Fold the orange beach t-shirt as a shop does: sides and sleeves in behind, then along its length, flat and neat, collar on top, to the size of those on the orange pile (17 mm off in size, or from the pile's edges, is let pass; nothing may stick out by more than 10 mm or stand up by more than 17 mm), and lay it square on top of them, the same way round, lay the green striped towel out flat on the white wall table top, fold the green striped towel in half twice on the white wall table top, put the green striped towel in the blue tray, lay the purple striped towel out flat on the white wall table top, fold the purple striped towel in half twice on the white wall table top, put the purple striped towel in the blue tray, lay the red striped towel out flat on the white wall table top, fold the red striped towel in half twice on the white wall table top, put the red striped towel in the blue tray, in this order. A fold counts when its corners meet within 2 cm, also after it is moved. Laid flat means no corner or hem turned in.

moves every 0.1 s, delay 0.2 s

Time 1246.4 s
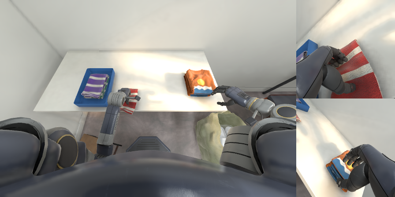C562 R598621318481593532454462580045t515517624i521577626m504576625r488576622l472579609e600600211 L465659337500600502501502400067t514494625i521412626m504411625r488414622l472412609e449629237 E500562

Lt501505499m500497500
hold
Lt501503500
hold
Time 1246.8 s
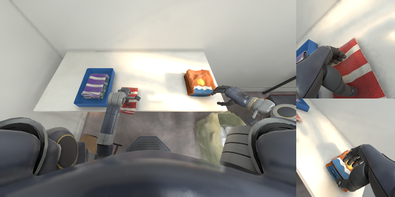C562 R598621318481593532454462580045t515517624i521577626m504576625r488576622l472579609e600600211 L465659337500600502501502400084t515502624i521403625m504404625r488405621l472404607e449629237 E500562

Li501500500m499499500
Lt501500500i500501500r500502500l500502501
Lt500492501i500505501m500502500r500505500l500504502
Lt501484501i500509501m500504500
Lt501482501i500510501m500505500
Lt500488500r500503500l500502501
Lt500496499m500504500r500504500l500504501
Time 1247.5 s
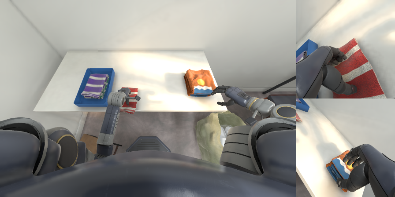C562 R598621318481593532454462580045t515517624i521577626m504576625r488576622l472579609e600600211 L465659337500600501501501400072t515494625i521408626m504407625r488409621l472408608e449629237 E500562

Lt500500499m500504500r500505500l500505501
Li500504499m500504500r500506500l500505500
Lt500501500r500505500l500504500
Lm500503501r500505500l500503500
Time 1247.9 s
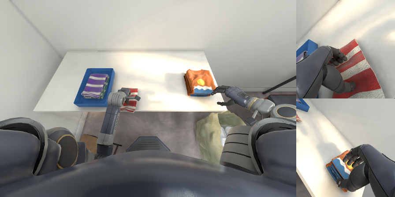C562 R598621318481593532454462580045t515517624i521577626m504576625r488576622l472579609e600600211 L465659337500600502501502400062t515489625i521412626m504411625r488414621l472413609e449629237 E500562

Li500503500m500503500r500504500l500503500
L500501498i500502500
Lt500504500i500498501m500499500r500497501l500497500
L499501497t500510501i500492501m500492501r499488501l500490499
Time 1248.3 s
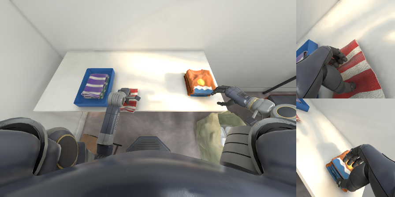C562 R598621318481593532454462580045t515517624i521577626m504576625r488576622l472579609e600600210 L465659337500600502502502400059t515489625i521415625m504414625r488420621l472418609e449629237 E500562

L499500496t500514500i500488500m500488500r500484500l500488497
Lt500512499i501489499m500490500r500487499l500489496
L499500497t500509499i501492499m500493500
Lt500507499i501495500m500495500
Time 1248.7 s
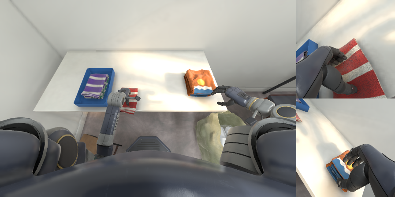C562 R598621318481593532454462580045t515517624i521577626m504576625r488576622l472579609e600600211 L465658337500600502502502400079t515500625i521406626m504405625r488406622l472407607e449629236 E500562

Li500497500r500499500
Lt500501500i499500500m500498500r500502500l500501501
Lt500492502i499505501m500502500r500505500l500503502
Lt501484502i500509501m500505500
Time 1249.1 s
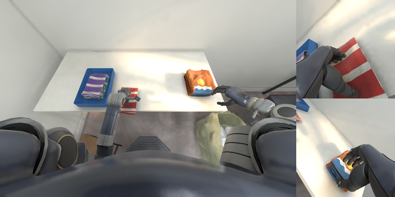C562 R598621318481593532454462580045t515517624i521577626m504576625r488576622l472579609e600600211 L465658336500600501502501400092t515507624i521400625m504400625r488402621l472402605e450629236 E500562

Lt501481502i500510501m500506500
hold
Lt500493500i500504500m500503500r500502500l500502501
Lt500500499i500501500l500503501
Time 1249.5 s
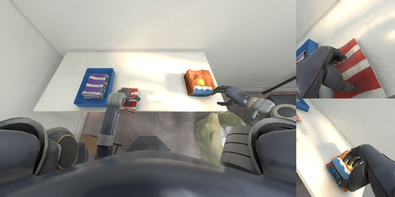C562 R598621318481593532454462580045t515517624i521577626m504576625r488576622l472579609e600600211 L465658336500600501502501400070t515492627i521408626m504405625r488407621l472405607e450629236 E500562

Lt500504499r500503500
Lt500504499i500499500
L500497498t500506500i500498500m500499500r500499500l500499500
L500493498501500500500t500510499i500494499m500496500r500494501l500496498
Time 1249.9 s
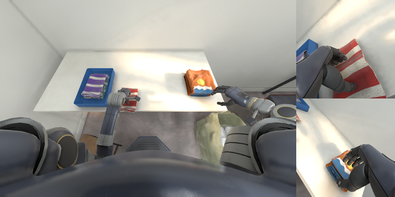C562 R598621318481593532454462580045t515517624i521577626m504576625r488576622l472579609e600600210 L465658336500600501502501400068t515491626i521410626m504407625r488409621l472408608e450629236 E500562

L500489498503500500500t500512499i500492499m500494500r500491500l500493497
L500486497504499500500t500509499r500493500
L500485495505500500500
L501486493507500500500
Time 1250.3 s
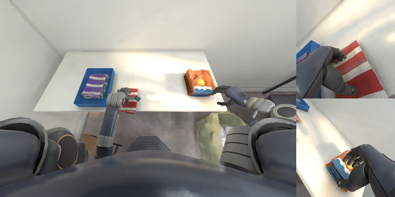C562 R598621318481593532454462580045t515517624i521577626m504576625r488576622l472579609e600600210 L465655336500600504502504400086t515503625i521402626m504402625r488402622l472404606e450629235 E500562

L501488489509500500500
L501490485510501500500
L500493482510501500500e514484460
L500495481510501500500e513481459
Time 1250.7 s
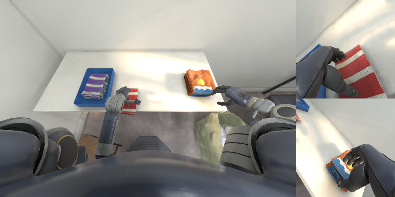C562 R598621318481593532454463580045t515517624i521577626m504576625r488576622l472579609e600600210 L466649332499599515502515401090t515506625i521401625m504401625r488400622l472401605e452627228 E500562

L500497484509500500500
L499499488507500500500
L499500493504501500500
hold
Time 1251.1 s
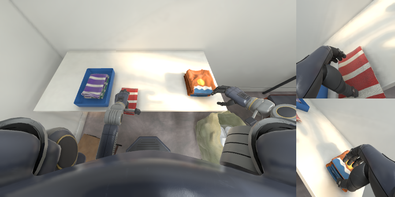C562 R598621318481593532454462580045t515517624i521577626m504576625r488576622l472579609e600600211 L466647326499596529501529404090t515506625i521401625m504401625r488400622l472401605e456620212 E500562

hold
hold
hold
hold
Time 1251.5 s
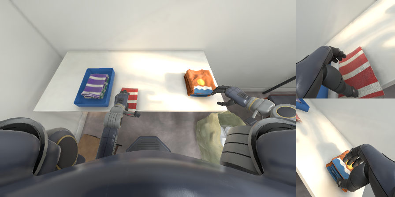C562 R598621318481593532454462580045t515517624i521577626m504576625r488576622l472579609e600600211 L466647325499595531500531405090t515506625i521401625m504401625r488400622l472401605e457617208 E500562

L499500500
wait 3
Le506499499
Le512497498
Le514497498
L499500498501500499500
